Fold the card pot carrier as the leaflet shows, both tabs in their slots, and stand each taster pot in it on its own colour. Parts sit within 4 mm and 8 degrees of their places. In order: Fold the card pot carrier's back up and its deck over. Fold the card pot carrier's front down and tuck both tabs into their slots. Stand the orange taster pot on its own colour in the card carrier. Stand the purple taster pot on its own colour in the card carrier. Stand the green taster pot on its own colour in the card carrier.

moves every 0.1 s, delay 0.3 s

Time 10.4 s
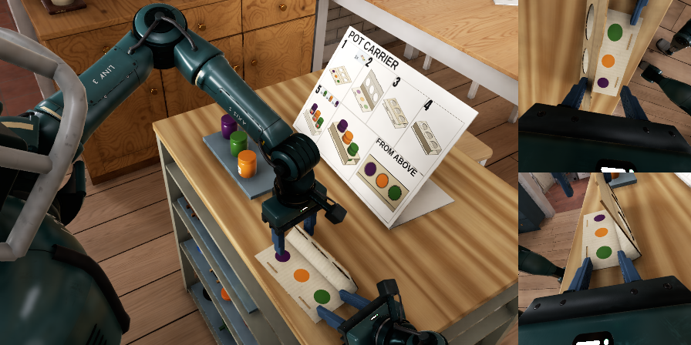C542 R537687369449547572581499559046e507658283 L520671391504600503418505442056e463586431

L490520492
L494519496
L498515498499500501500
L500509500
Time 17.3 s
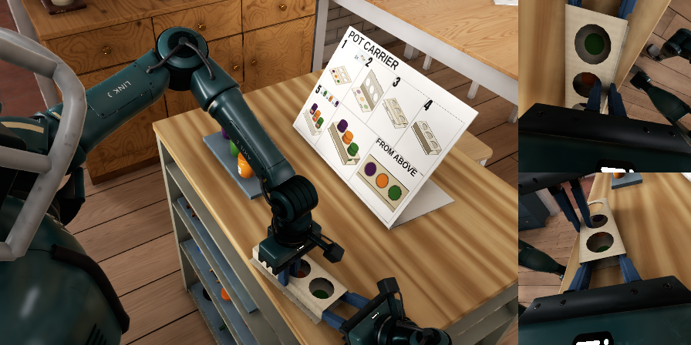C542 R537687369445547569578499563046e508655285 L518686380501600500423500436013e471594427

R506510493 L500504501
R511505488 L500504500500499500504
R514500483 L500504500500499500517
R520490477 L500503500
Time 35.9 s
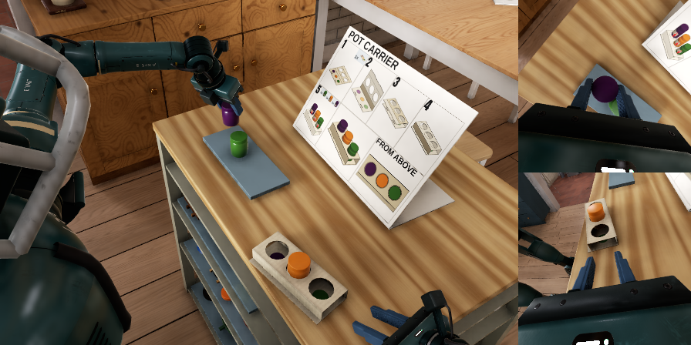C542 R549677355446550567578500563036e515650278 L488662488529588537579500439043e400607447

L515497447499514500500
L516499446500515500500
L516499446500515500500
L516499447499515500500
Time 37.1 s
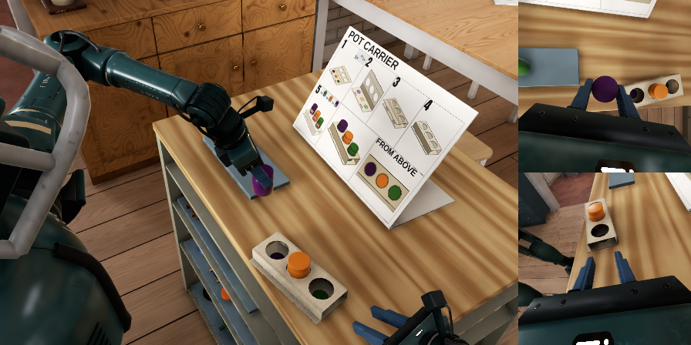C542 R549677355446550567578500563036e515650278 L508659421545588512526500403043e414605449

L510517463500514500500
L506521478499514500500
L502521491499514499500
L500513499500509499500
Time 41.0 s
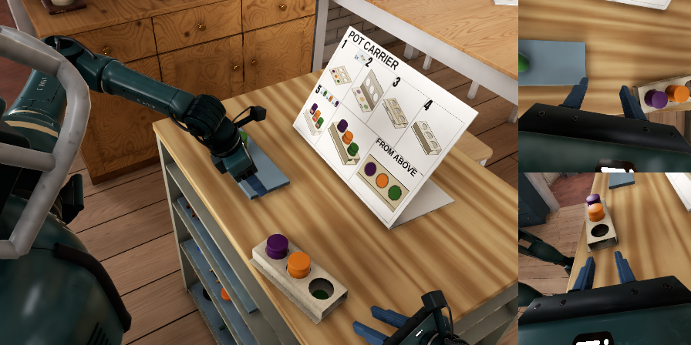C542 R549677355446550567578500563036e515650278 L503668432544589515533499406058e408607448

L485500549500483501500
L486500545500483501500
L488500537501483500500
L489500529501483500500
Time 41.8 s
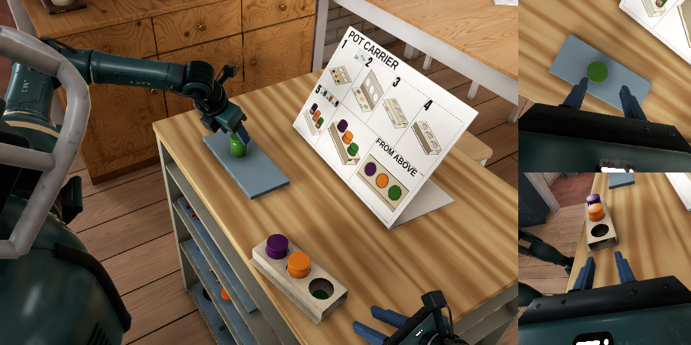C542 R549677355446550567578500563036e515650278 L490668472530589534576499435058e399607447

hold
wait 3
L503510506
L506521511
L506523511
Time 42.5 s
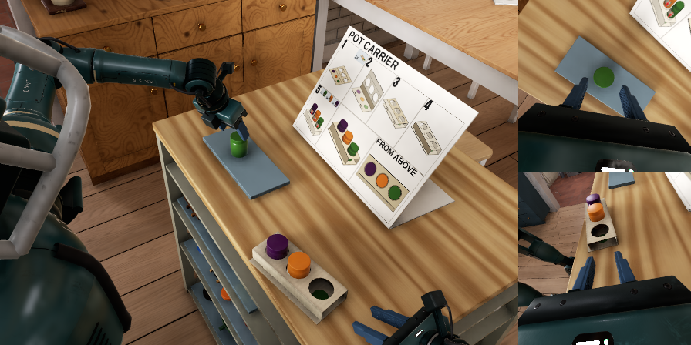C542 R549677355446550567578500563036e515650278 L489668474527589535579500439058e400607447

L506519508
L503510504
L501503501
hold
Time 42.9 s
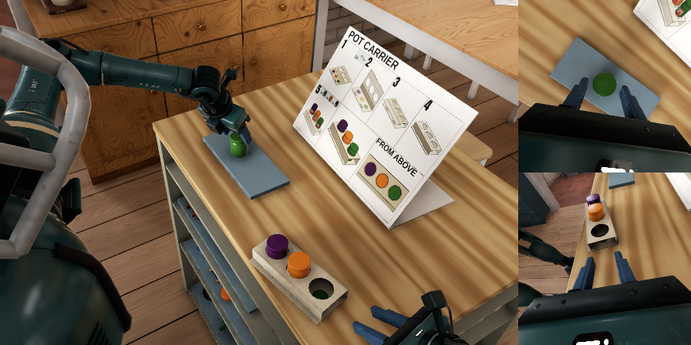C542 R549677355446550567578500563036e515650278 L492676478527590535579500439058e405608448

L499500500500500499477
hold
L500500500
hold
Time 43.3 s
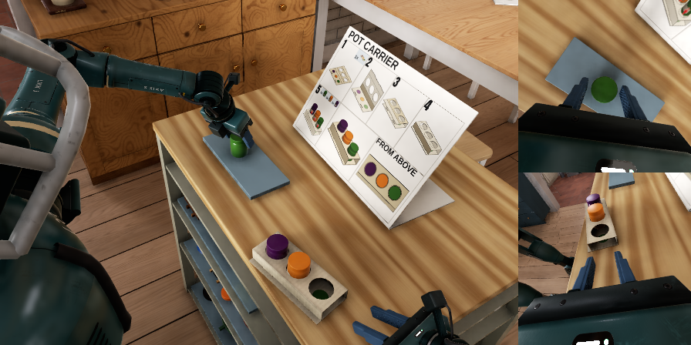C542 R549677355446550567578500563036e515650278 L492678479528589535579500439053e405608448

hold
hold
L500492500
L500484500
L501475498500505500500
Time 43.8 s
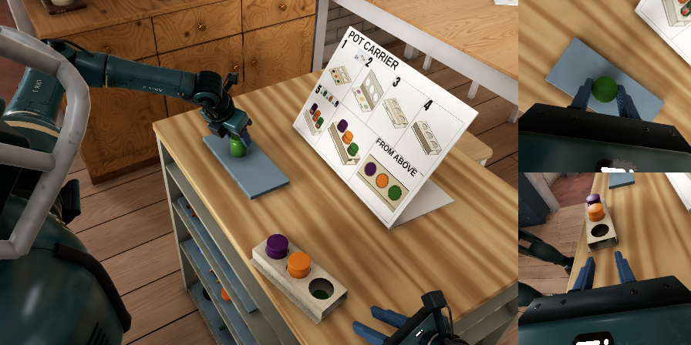C542 R549677355446550567578500563036e515650278 L492678479528589535579499439043e405608448

L504470493500511500500
L509473478500512500500
L515480463500512500500
L519488455501513500500
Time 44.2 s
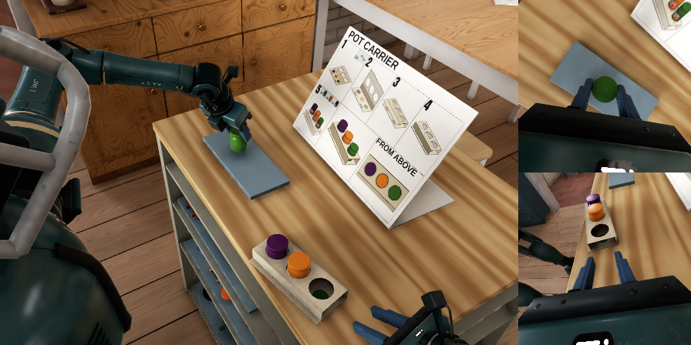C542 R549677355446550567578500563036e515650278 L492671478529589535577499437043e403608448

L520493453500513500500
L519496453500512500500
L519497452500512500500
L519498452500513500500
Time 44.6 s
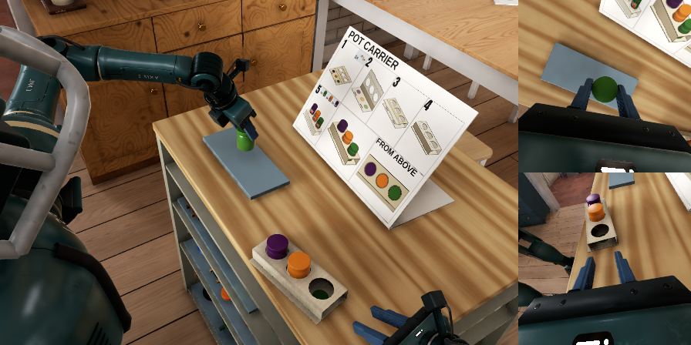C542 R549677355446550567578500563036e515650278 L498662464535589529564500423043e404607448

Re500500500 L519499452499513500500e524496502
L519499452499513500500
L519498452500512500500
L519500452500512500500
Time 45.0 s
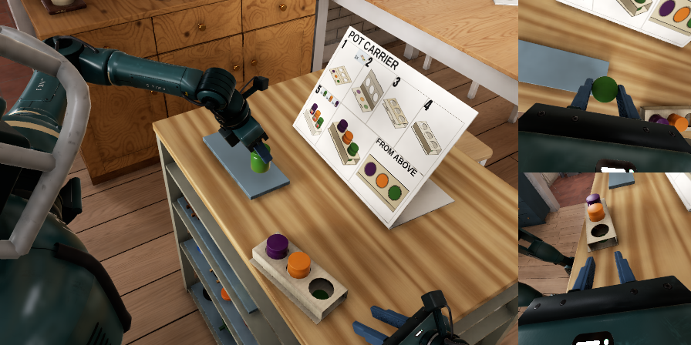C542 R549677355446550567578500563036e515650278 L507661443540589522548500412043e412607449

L519500452500513500500
L519500452500513500500
L518500452500512500500e536499494
L518501452499512500500e537498491
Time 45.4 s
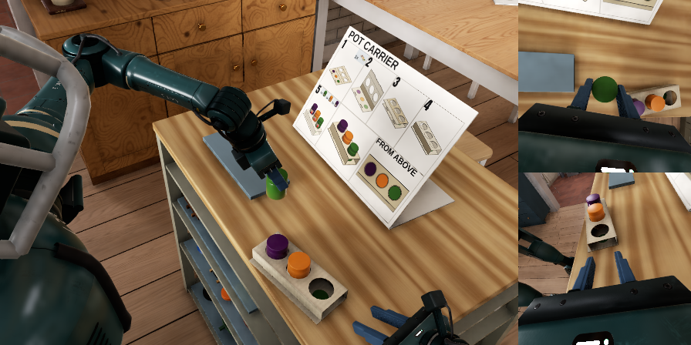C542 R549677355446550567578500563036e515650278 L515661422543589514531500405043e425606449

L519502452499513500500e538499489
L518503453500513500500e537500485
L518504453500512499500e538502483
L516506457500512499500e533503483
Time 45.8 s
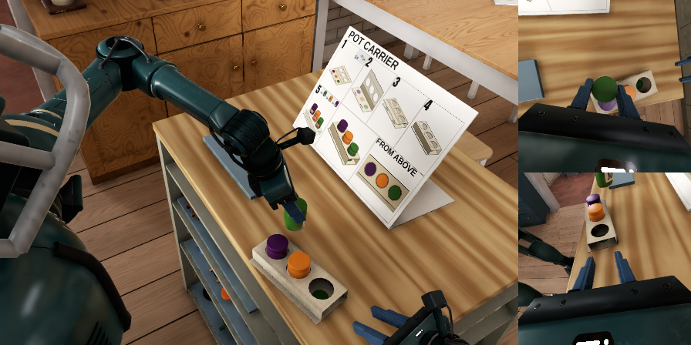C542 R549677355446550567578500563036e515649278 L525661398545589504509500400043e445606444

L513510464500513500500
L508516477499513500500
L504518489499511500500
L501511497500507499500
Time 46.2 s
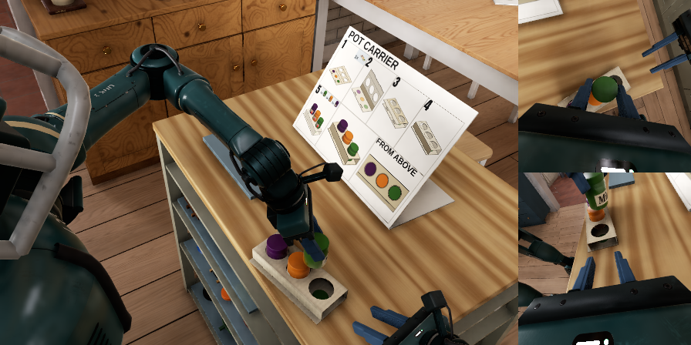C542 R549678355446550567578500563036e515650278 L531663380545589497493500400043e457607438

L500503500
L499500501500500500500
hold
hold
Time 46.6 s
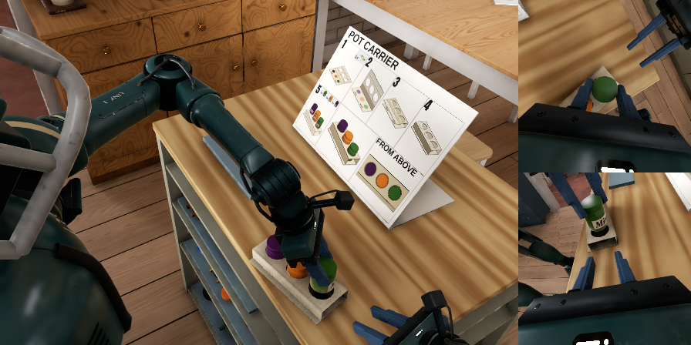C542 R549677355446550567578500563036e515650278 L534670373544589489477500403043e461610436

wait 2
L500503500
L500507499
L500510499
L500511499
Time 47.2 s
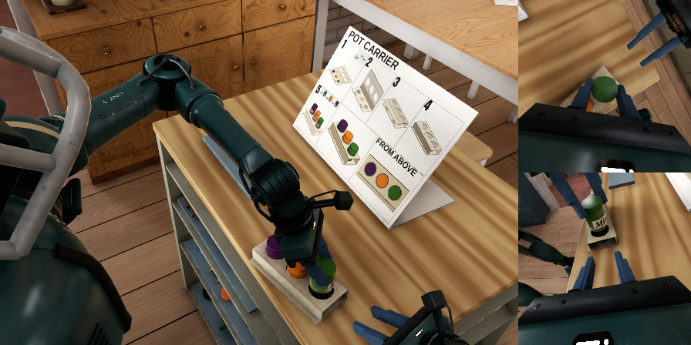C542 R549677355446550567578500563036e515650278 L534670373544589489477500403043e461610436

L500514500
L500516500
L500515500
L500511500
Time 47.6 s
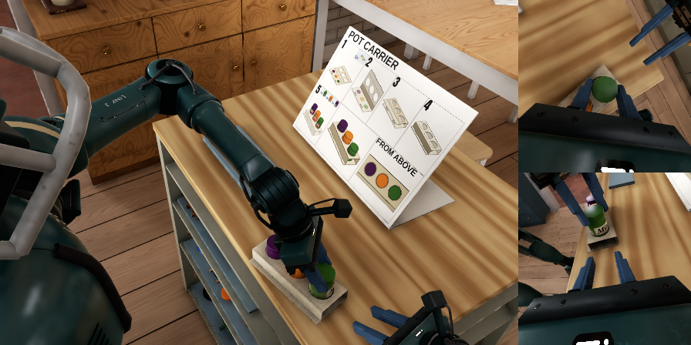C542 R549677355446550567578500563036e515650278 L534675373544589489477500403043e461612436

L500506500
hold
hold
L500500500
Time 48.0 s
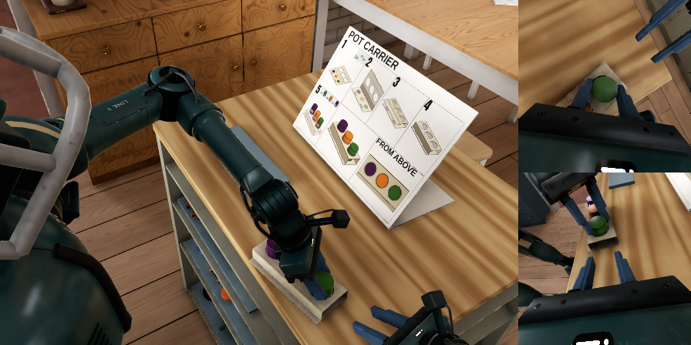C542 R549677355446550567578500563036e515650278 L534680373544589489477500403043e462616435

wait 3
L500500500500500500514
L500500500500500500512
hold
hold
L500495500
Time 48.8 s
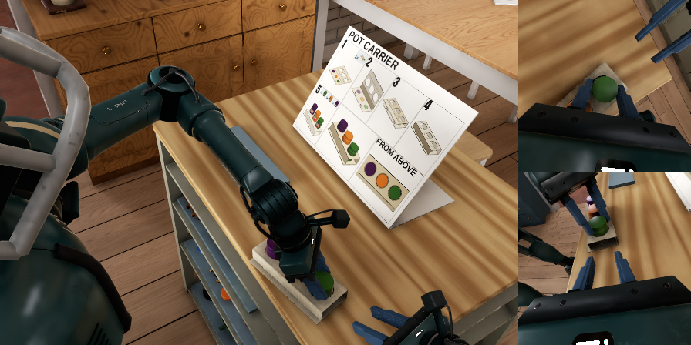C542 R549677355446550567578500563036e515650278 L534680373544589489477500403049e462616435

L500481500
L500470500
L499470500
L493473500
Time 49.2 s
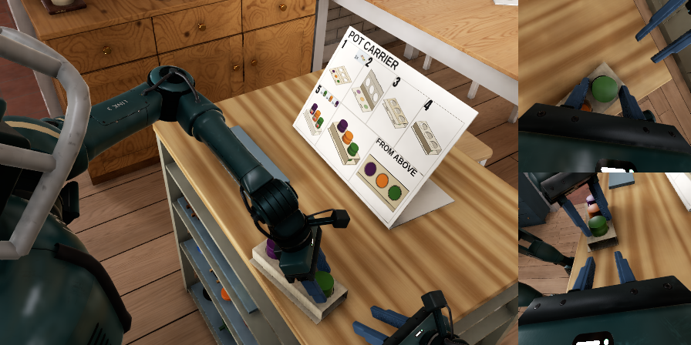C542 R549677355446550567578500563036e515650278 L534680373544589489477500403055e462616435

L481476500
L470479499
L465482499e481490511
L466488499e480490511
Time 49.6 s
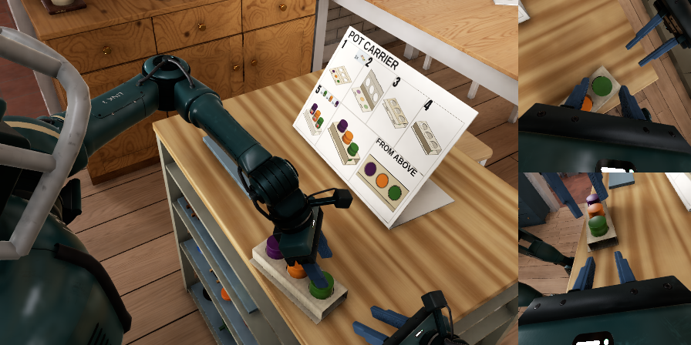C542 R549678355446550567578500563036e515650278 L532667373544589489477500403055e460610437

L473492500
L482496500
L492498500
hold
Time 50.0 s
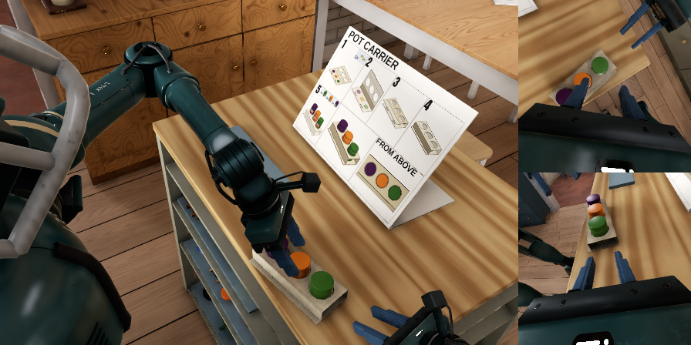C542 R549677355446550567578500563036e515649278 L517659373544589489477500403055e450605442

hold
hold
hold
hold
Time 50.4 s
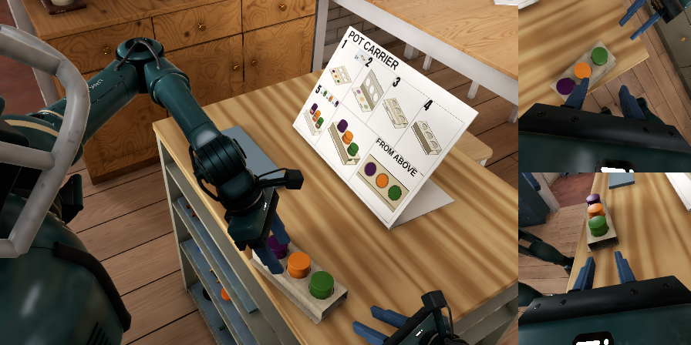C542 R549677355446550567578500563036e515649278 L514658373544589489477500403055e449605443

hold
hold
hold
hold
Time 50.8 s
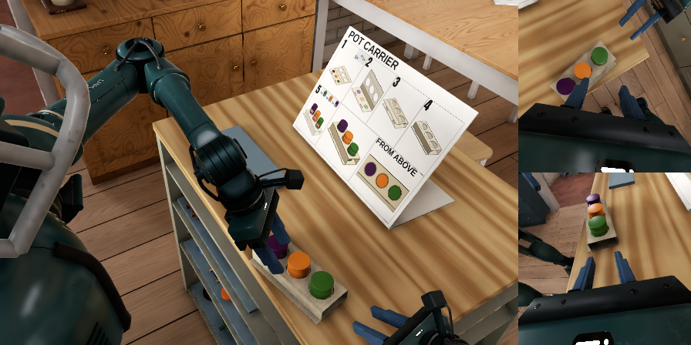C542 R549677355446550567578500563036e515649278 L514658373544589489477500403055e449605442

hold
hold
hold
hold
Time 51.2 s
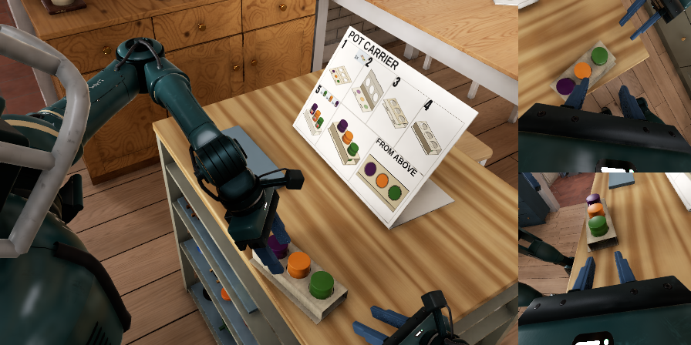C542 R549677355446550567578500563036e515649278 L514658373544589489477500403055e449605442

done
